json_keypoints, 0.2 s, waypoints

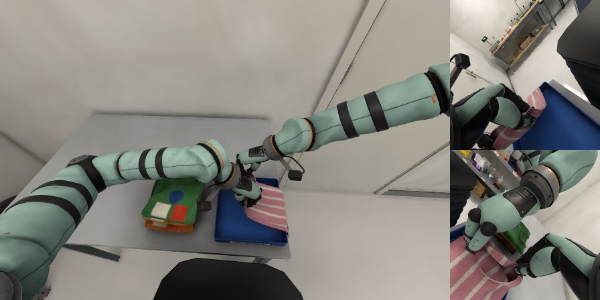R 400 -26 162, 0 10 -99, 8 99 10, 0, tips 13 32 106, 17 42 105, 3 40 106. L 315 -35 143, 0 0 -100, -2 100 0, 0, tips 13 -30 106, 17 -44 106, 4 -41 106. Base. Camera 124 6 595, 64 6 -77, 8 -100 -1
{"right": {"points": [399.6, -38.6, 281.1, 399.4, -36.1, 160.7, 400.9, -16.3, 162.8], "thumb": [12.7, 32.0, 105.8], "index": [17.3, 42.4, 105.4], "middle": [3.4, 39.6, 106.1]}, "left": {"points": [314.3, -34.4, 262.9, 314.4, -24.7, 142.9, 314.7, -44.7, 142.9], "thumb": [12.9, -30.4, 105.6], "index": [16.8, -44.3, 105.9], "middle": [3.9, -40.8, 106.3]}, "base": [0.0, 0.0, 0.000]}

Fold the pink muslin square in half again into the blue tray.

{"right": {"points": [398.0, -20.2, 268.6, 398.1, -17.3, 148.2, 399.7, 2.6, 150.4], "thumb": [13.7, 43.0, 102.6], "index": [16.7, 35.7, 102.7], "middle": [3.8, 34.9, 103.8]}, "left": {"points": [313.8, -13.9, 248.6, 313.8, -3.7, 128.6, 314.1, -23.7, 128.5], "thumb": [14.5, -49.4, 98.6], "index": [16.5, -33.6, 101.7], "middle": [3.6, -34.5, 102.3]}, "base": [0.0, 0.1, 0.000]}
